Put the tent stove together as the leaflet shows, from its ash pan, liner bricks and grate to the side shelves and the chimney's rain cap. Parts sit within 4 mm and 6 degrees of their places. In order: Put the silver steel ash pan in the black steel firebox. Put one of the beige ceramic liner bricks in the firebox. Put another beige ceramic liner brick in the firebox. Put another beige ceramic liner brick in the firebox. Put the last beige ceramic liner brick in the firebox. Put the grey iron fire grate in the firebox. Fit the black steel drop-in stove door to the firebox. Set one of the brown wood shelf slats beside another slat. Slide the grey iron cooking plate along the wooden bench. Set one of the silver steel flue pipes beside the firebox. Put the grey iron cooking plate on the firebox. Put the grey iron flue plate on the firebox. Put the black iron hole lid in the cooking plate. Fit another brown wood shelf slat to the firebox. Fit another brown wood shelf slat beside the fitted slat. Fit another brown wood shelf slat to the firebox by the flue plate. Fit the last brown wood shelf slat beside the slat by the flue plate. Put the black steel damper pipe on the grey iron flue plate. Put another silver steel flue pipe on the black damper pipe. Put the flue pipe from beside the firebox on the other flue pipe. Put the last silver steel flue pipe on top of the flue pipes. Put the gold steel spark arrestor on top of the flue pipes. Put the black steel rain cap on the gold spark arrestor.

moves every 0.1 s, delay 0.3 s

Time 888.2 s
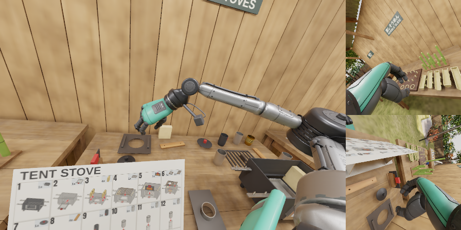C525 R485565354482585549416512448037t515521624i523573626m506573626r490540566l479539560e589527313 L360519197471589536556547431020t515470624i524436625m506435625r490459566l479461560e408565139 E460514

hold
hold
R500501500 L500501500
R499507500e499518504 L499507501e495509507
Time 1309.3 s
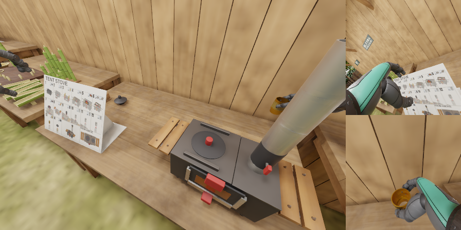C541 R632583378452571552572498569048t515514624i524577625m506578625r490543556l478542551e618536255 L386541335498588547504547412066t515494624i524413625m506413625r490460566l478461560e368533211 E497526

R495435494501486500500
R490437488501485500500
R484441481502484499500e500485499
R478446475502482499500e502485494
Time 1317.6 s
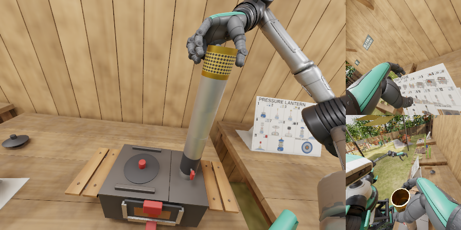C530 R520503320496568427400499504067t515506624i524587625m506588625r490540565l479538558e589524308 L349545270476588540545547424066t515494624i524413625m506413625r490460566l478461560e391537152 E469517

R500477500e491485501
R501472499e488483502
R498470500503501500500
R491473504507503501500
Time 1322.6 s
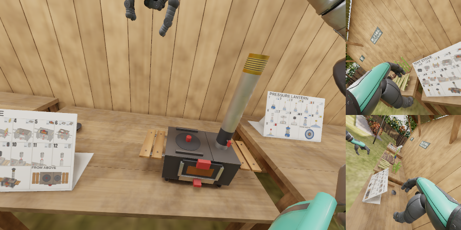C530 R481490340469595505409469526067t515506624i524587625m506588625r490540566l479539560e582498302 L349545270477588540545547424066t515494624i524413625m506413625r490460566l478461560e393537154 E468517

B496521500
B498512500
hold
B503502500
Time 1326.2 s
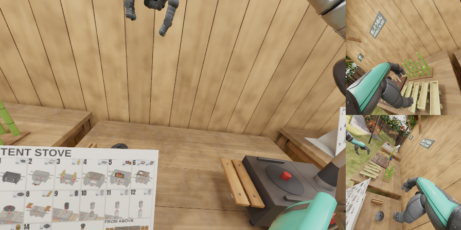C530 R481490340469595505409469526067t515506624i524587625m506588625r490540566l479539560e579498300 L349545270476588540545547424066t515494624i524413625m506413625r490460566l478461560e391537153 E469517

R487539512499502497500e495520517
R484545515499503497500e495521517
R481552517499503496500e494517514
R480555518500503496500e492511511
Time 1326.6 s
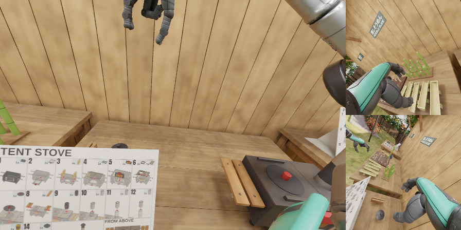C530 R478496342471596505408471527067t515506624i524587625m506588625r490540566l479539560e579500302 L349545270476588540545547424066t515494624i524413625m506413625r490460566l478461560e391537152 E469517

R479558518500504495500e489509510
R479559518500504495500e486507510
R479560519499504495500e483508511
R479558519499504496500e481508511
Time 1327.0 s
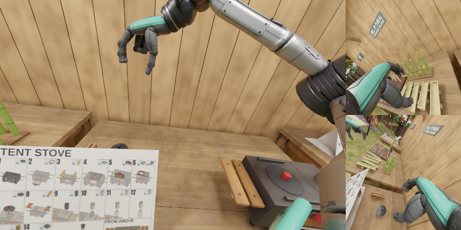C530 R471518349477597505408477532067t515506624i524587625m506588625r490540566l479539560e576507308 L349545270476588540545547424066t515494624i524413625m506413625r490460566l478461560e391537152 E469517

R479558519499504496500e478511512
R479558519499504496500e475512512
R479559520499503496500e472512511
R479559520500504496500e468513511
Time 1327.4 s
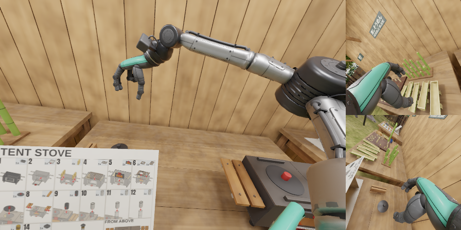C530 R462543357484599504409484537067t515506624i524587625m506588625r490540566l479539560e569510313 L349545270476588540545547424066t515494624i524413625m506413625r490460566l478461560e391537152 E469517

R479559520500504496500e465516511
R479558519499504496500e463519509
R480557519499504496500e462523507
R481557518499504496500e462527505
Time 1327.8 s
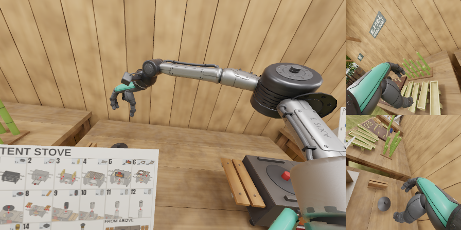C530 R454567365491600503410490542067t515506624i524587625m506588625r490540566l479539560e558515317 L349545270476588540545547424066t515494624i524413625m506413625r490460566l478461560e391537152 E469517

R483551516500503497500e466526502
R486548512500503497500
R490539509
R493531506500502499500
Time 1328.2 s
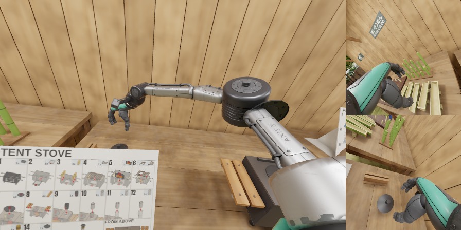C530 R445591372497600500412497547067t515506624i524587625m506588625r490540566l479539560e542525321 L349545270476588540545547424066t515494624i524413625m506413625r490460566l478461560e391537152 E469517

R497518504
hold
R500500500501500500500
R501499500
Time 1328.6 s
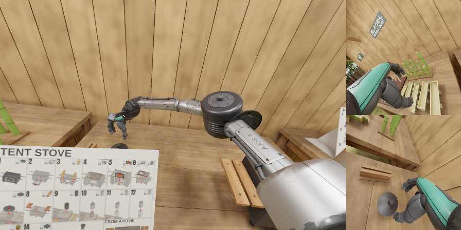C530 R442607375500600499413500549067t515506624i524587625m506588625r490540566l479539560e532535321 L349545270476588540545547424066t515494624i524413625m506413625r490460566l478461560e391537152 E469517

R500501500t500504500i500497500m500497500
R499510498t500509500i500491500m500492500
R497522494t500513500i500488500m500488500
R498529495t500512500i500488500m500488500
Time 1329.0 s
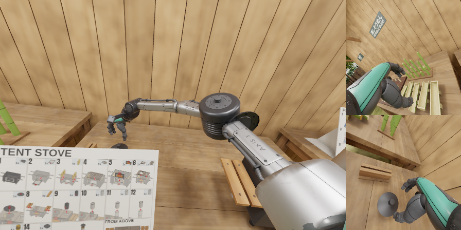C530 R442607376500600500413500549067t515506624i524587625m506588625r490540566l479539560e531536321 L349545270476588540545547424066t515494624i524413625m506413625r490460566l478461560e391537152 E469517

R499530498t500508499i499496499m500496499l500500499e492513498
R500524499t500499500i500499500m500499500l501500500e493511498
R500517499t500501500i500499500m500498500
R500508500t501511498i499493499m500493498r500500499l500500499
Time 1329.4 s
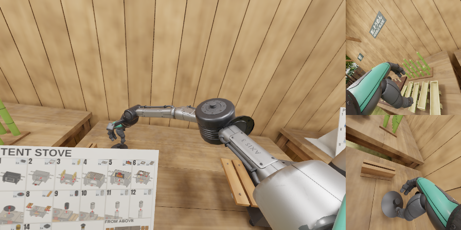C530 R441616374500600500413500549040t515519624i524574625m506575625r490540566l479539560e530540320 L349545270477588540545547424066t515494624i524413625m506413625r490460566l478461560e391537152 E469517

Rt500501500i500499500m500499500r500500501l500500501
Rt500506500i500497500m500497500r499500500l500501500
Rt499495501i501502501m500502501r500500501l500500501
Rt499500501i500499501m500499501
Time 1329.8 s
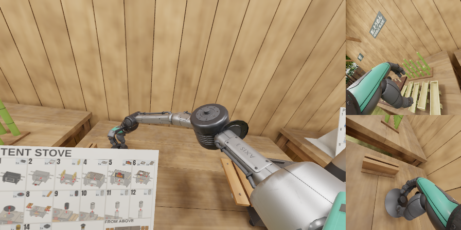C530 R441623374500600500413500549030t516525623i523570625m506571624r490540565l479539559e528544320 L349545270476588540545547424066t515494624i524413625m506413625r490460566l478461560e391537152 E469517

R500500500t499503500i500496500m500496500
R500501501i500495500
Rt500505500i500494500m500495500
Rt500504500i500495500m500496500
Ri500494500m500496500
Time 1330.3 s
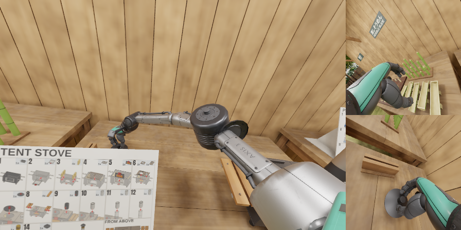C530 R441623374500600500413500549028t515526624i524569625m506569625r490540566l479539560e527544320 L349545270476588540545547424066t515494624i524413625m506413625r490460566l478461560e391537152 E469517

R500499500t500504500i500494500m500495500
Ri500494500m500496500
Rt500504500i500494500m500495500
Rt500502499i499498499m500499499
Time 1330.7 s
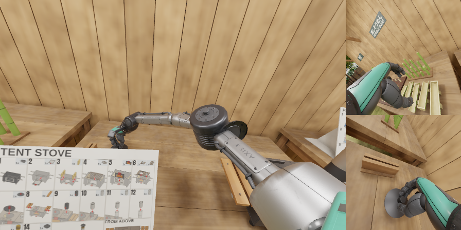C530 R441623374500600500413500549018t515530624i524562626m506564625r490540566l479539560e527545319 L349545270476588540545547424066t515494624i524413625m506413625r490460566l478461560e391537152 E469517

Rt501509497i499496498m500497498r500500498l500500498
Rt502516495i498493497m500494497r500500497l501500497
Rt502517494i498492497m499493497
Ri498491497m499492497r500500497l501501497
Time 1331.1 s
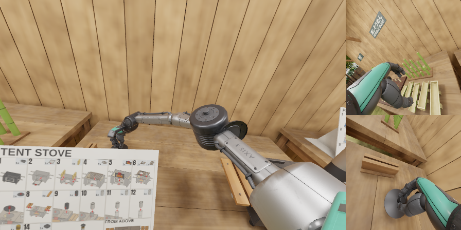C530 R441623374500600500413500549014t515531625i524559626m506561625r490540566l479539560e527545319 L349545270476588540545547424066t515494624i524413625m506413625r490460566l478461560e391537152 E469517

Rr500500497
R500496500t501515495r500500497l500500498
R500492500r500500497l500500498
R500485500
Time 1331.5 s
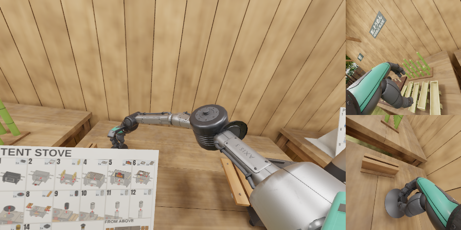C530 R441623374500600500413500549011t515533624i523558625m506561625r490540563l479539556e527545319 L349545270476588540545547424066t515494624i524413625m506413625r490460566l478461560e391537152 E469517

R500481500r500501497l500501498
R500485500
hold
Rr499501498l500501498
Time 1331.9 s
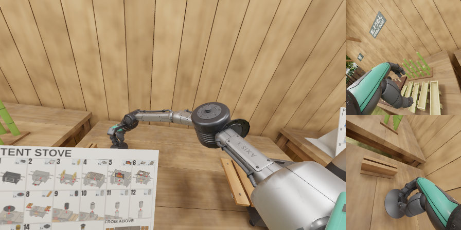C530 R441619374500600500413500549011t515533624i524558625m506561625r490540559l479540554e528543320 L349545270477588540545547424066t515494624i524413625m506413625r490460566l478461560e391537152 E469517

hold
R501498499
R504487499500501500500r500502499
R509473500501502500500
R517461501501503501500e523468503
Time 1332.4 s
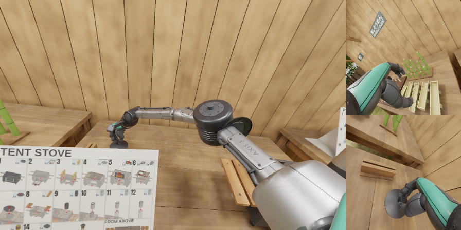C530 R441617374500600500413500549011t515533624i524558625m506561625r490542556l478541551e529541320 L349545270477588540545547424066t515494624i524413625m506413625r490460566l478461560e391537152 E469517

R526456500501504501500
R533451500501505501500
R538449500500506501500
R541448500500506502500
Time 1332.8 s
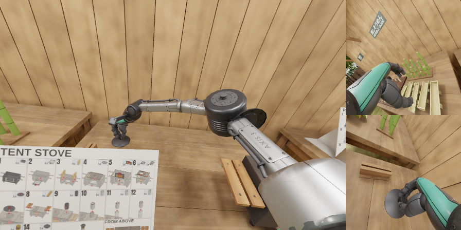C530 R446605375499600501415499552011t515533624i524558625m506561625r490543556l478541551e534534321 L349545270477588540545547424066t515494624i524413625m506413625r490460566l478461560e391537152 E469517

R542448500501506502500
R542448500501506501500
R541450500500506501500
R538455500500505501500
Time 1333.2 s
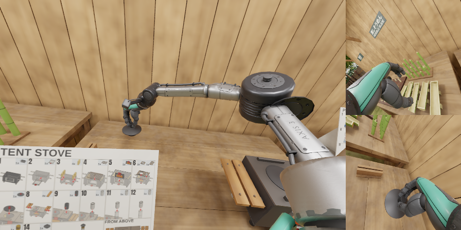C530 R461585374496600503419495559011t515533624i524558625m506561625r490543556l478541551e552521320 L349545270477588540545547424066t515494624i524413625m506413625r490460566l478461560e391537152 E469517

R535463501501505501500
R531477501501504500500
R526490500500504500500
R516497500
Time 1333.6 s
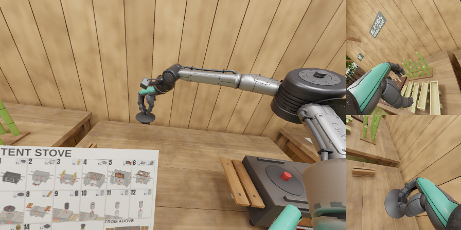C530 R477566375494600505424492565011t515533624i524558625m506561625r490543556l478541551e569515315 L349545270477588540545547424066t515494624i524413625m506413625r490460566l478461560e391537152 E469517

hold
hold
hold
B500500499
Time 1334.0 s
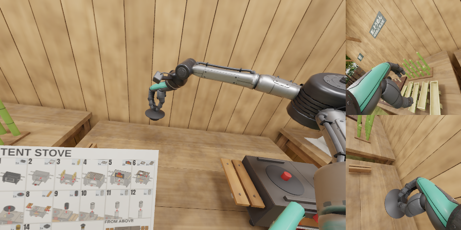C530 R485562375494600506427491568011t515533624i524558625m506561625r490543556l478541551e578516311 L349545270476588540545547424066t515494624i524413625m506413625r490460566l478461560e391537152 E469517

B498499492
B495498480
B492496464
B489494450
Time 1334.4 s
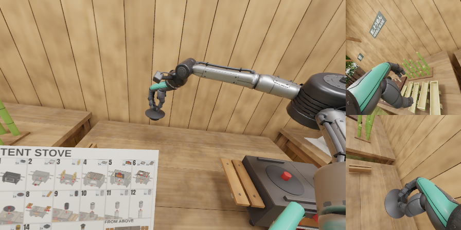C530 R485562375494600506427492568011t515533624i524558625m506561625r490543556l478541551e578516312 L349545270477588540545547424066t515494624i524413625m506413625r490460566l478461560e391537152 E469517

B486493439
B484492431
B483492425
B482492422
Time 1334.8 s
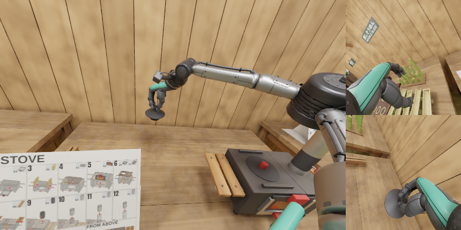C530 R485562375495600506427492568011t515533624i524558625m506561625r490543556l478541551e575516313 L349545270477588540545547424066t515494624i524413625m506413625r490460566l478461560e392537150 E469517

B482492424
B484492429
R500499499 B486493437
B488495448
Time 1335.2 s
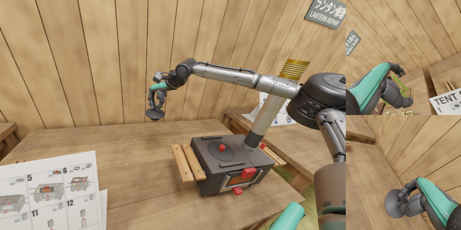C530 R485562375494600506427492568011t515533624i524558625m506561625r490543556l478541551e574516314 L349545270477588540545547424066t515494624i524413625m506413625r490460566l478461560e392537149 E469517

B491496462
B495497477
hold
hold
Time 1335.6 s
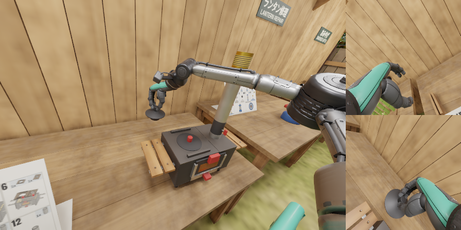C530 R485562375494600506427492568011t515533624i524558625m506561625r490543556l478541551e576516312 L349545270476588540545547424066t515494624i524413625m506413625r490460566l478461560e391537151 E469517

R499500500
hold
hold
hold
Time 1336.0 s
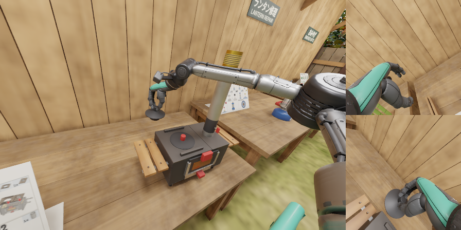C530 R485562375494600506427492568011t515533624i524558625m506561625r490543556l478541551e578516311 L349545270476588540545547424066t515494624i524413625m506413625r490460566l478461560e391537152 E469517

hold
R500486500t501515496
R500472500500501500500
R500458499501502501500
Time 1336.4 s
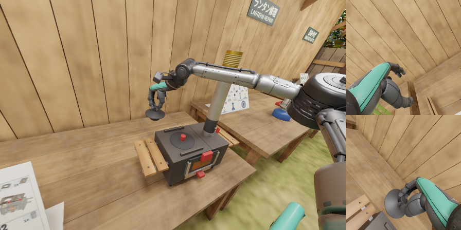C530 R485562375494600506427492568011t515533624i524558625m506561625r490543556l478541551e578516311 L349545270476588540545547424066t515494624i524413625m506413625r490460566l478461560e391537152 E469517

R500452499501503501500e495485496
R500443500501503501500e492480495
R500438500501503500500e488478495
R501435500501503500500e485478495
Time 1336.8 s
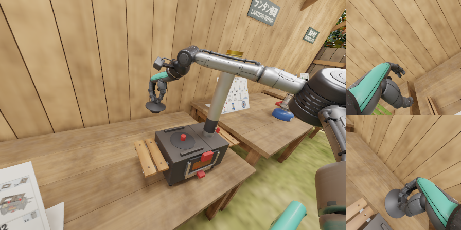C530 R485550375494600507429491569011t514533624i523558625m506561625r490543556l478541551e578514311 L349545270476588540545547424066t515494624i524413625m506413625r490460566l478461560e391537152 E469517

R502436500501503500500e483478494
R507436500501503501500e485481494
R514437499501504501500e488486496
R524441499501504501500e493488495
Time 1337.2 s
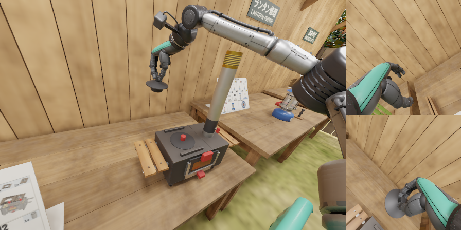C530 R486525375493599508432490572011t514533624i523558625m506561625r490543556l478541551e574506309 L349545270476588540545547424066t515494624i524413625m506413625r490460566l478461560e391537152 E469517

R533446500502505501500e497491495
R542453500502505501500e503498497
R548460500502506501500e508501497
R553465500502506501500e511501496
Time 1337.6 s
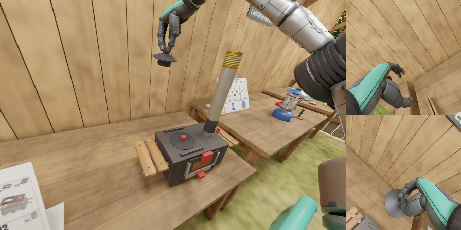C530 R493501375492599509436488575011t514533624i523558625m506561625r490543556l478541551e569499307 L349545270476588540545547424066t515494624i524413625m506413625r490460566l478461560e391537152 E469517

R557468500502506501500e512499495
R558469500502506501500e509498495
R557470499502506501500
R557474500502507500500
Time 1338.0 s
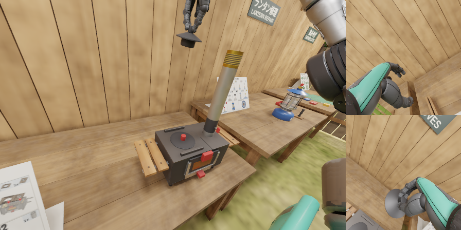C530 R513484375491599513442484580011t514533624i523558625m506561625r490543556l478541551e572498305 L349545270477588540545547424066t515494624i524413625m506413625r490460566l478461560e391537152 E469517

R556477500502507500500
R552490500502506500500
R544504500502505501500
R530518500e525525504
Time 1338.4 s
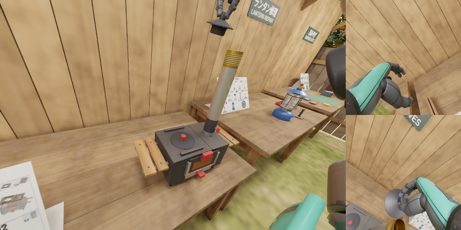C530 R536473375490598516450481584011t514533624i523558625m506561625r490543556l478541551e575497302 L349545270477588540545547424066t515494624i524413625m506413625r490460566l478461560e391537152 E469517

R516524500501502500500e522529506
R506518500
hold
hold
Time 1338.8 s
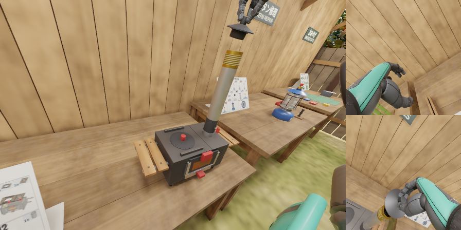C530 R552476375490598519455479587011t514533624i523558625m506561625r490543556l478541551e582501301 L349545270476588540545547424066t515494624i524413625m506413625r490460566l478461560e391537153 E469517

hold
hold
hold
R500500501
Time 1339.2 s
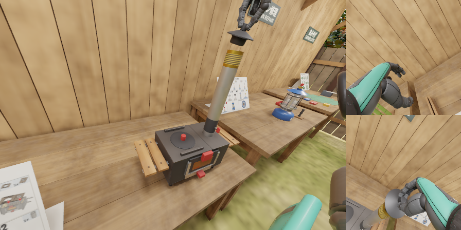C530 R553479374491598519456478587011t514533624i523558625m506561625r490543556l478541551e586506302 L349545270476588540545547424066t515494624i524413625m506413625r490460566l478461560e391537152 E469517

R501500500
hold
hold
R500499500
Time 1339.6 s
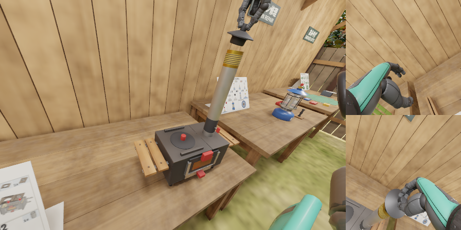C530 R553479375491598519456478587011t514533624i523558625m506561625r490543556l478541551e586506302 L349545270476588540545547424066t515494624i524413625m506413625r490460566l478461560e391537152 E469517

hold
R499500500
R499503499
R500505499500500499500
R500506500
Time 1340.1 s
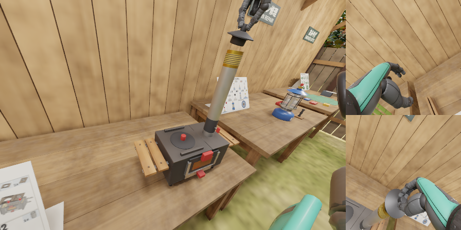C530 R553479375491598519456478587011t514533624i523558625m506561625r490543556l478541551e586506302 L349545270476588540545547424066t515494624i524413625m506413625r490460566l478461560e391537152 E469517

R500506500
R500506500
R500505500
R500503499
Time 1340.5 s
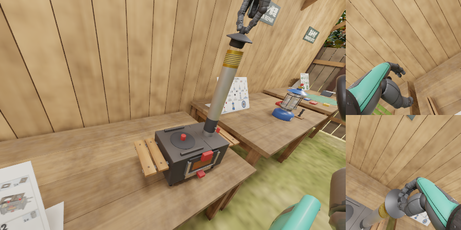C530 R553481375492598519455479587011t514533624i523558625m506561625r490543556l478541551e587507302 L349545270476588540545547424066t515494624i524413625m506413625r490460566l478461560e391537152 E469517

R501502498
R502501496
R502501495500500499500
R501500499496500497500
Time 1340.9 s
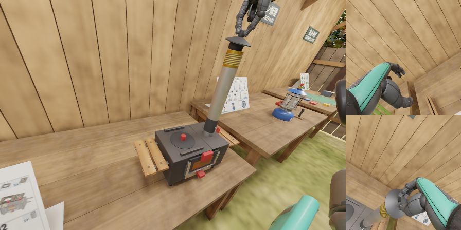C530 R553483375492598519456479587011t514533624i523558625m506561625r490543556l478541551e589509302 L349545270476588540545547424066t515494624i524413625m506413625r490460566l478461560e391537152 E469517

R498500504492500495500
R496500506490500495500
R496500506491500495500
R497500506492500496500
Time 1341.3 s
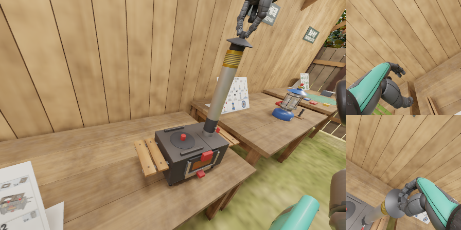C530 R553484374494599516455483588011t514533624i523558625m506561625r490543556l478541551e589509302 L349545270476588540545547424066t515494624i524413625m506413625r490460566l478461560e391537152 E469517

R498502503495500497500
R499505501
R500506500
R500506500
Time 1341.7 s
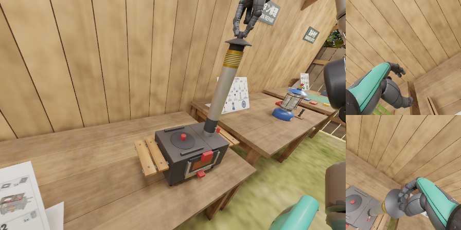C530 R552485376500600503454497589011t514533624i523558625m506561625r490543556l478541551e579502304 L349545270476588540545547424066t515494624i524413625m506413625r490460566l478461560e391537152 E469517

R500505500
R500504500
R499502500
Rt503515495m500491496
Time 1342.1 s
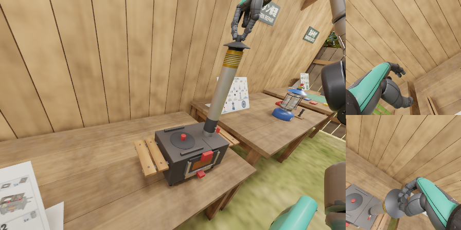C530 R552487376501600503454498589011t514533624i523558625m506561625r490543556l478541551e580503304 L349545270476588540545547424066t515494624i524413625m506413625r490460566l478461560e391537152 E469517

hold
hold
hold
hold
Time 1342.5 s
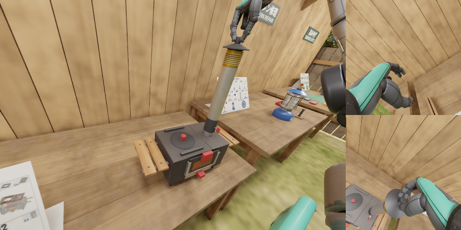C530 R552488376501600503454498589011t514533624i523558625m506561625r490543556l478541551e581504304 L349545270476588540545547424066t515494624i524413625m506413625r490460566l478461560e391537152 E469517

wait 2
Rt501510497i499495498m500495498
Rt500502500i500499500m500499500
Rt500499500i500501500m500501500
Rt500499500i500501500m500501500
Rt500499500i500502500m500502500
Rt500498500i500503500m500502500
Rt501493500i500509500m500507500r500499502l500499501
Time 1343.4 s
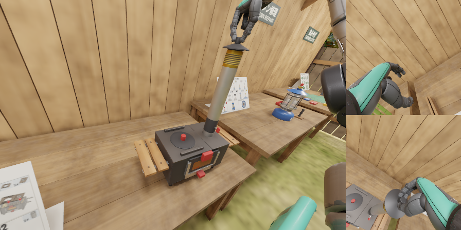C530 R552488376501600503454498589014t514531625i524559626m506561625r490543556l478541551e581504304 L349545270476588540545547424066t515494624i524413625m506413625r490460566l478461560e391537152 E469517

Ri500509500m500507500r500496504l500498505
Rm500505500r500499505
Rr500499503
Rr500501504l501500502
